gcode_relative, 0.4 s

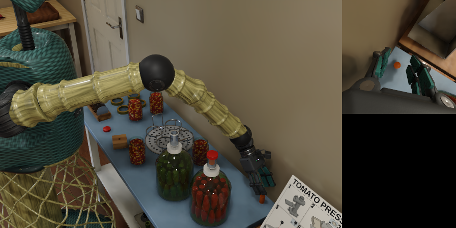R 951 4 843, 50 -30 -81, -51 -86 0, 52. Camera 837 -1118 1911, -19 81 -56, 98 22 -2

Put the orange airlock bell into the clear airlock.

G91 G1 X0.6 Y-0.5 Z-0.8 A0.0 B0.0 C-0.2 S51.7
